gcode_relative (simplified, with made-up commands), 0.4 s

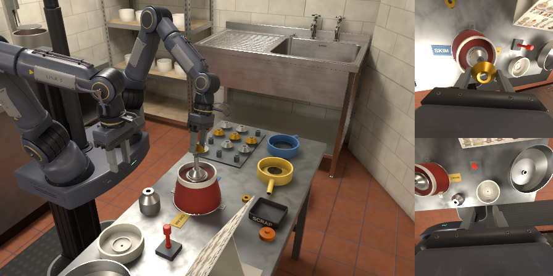R 402 -229 316, 0 0 -100, 1 -100 0, 40. L 466 76 215, -1 -33 -94, 1 -94 33, 57. Base. Camera 977 -809 839, -41 77 -50, 88 47 -1

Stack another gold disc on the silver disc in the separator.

T1 G91 G1 X0.0 Y-0.1 Z0.0
T2 G91 G1 X4.0 Y-10.2 Z-11.5 A0.0 B0.0 C0.0 S52.3
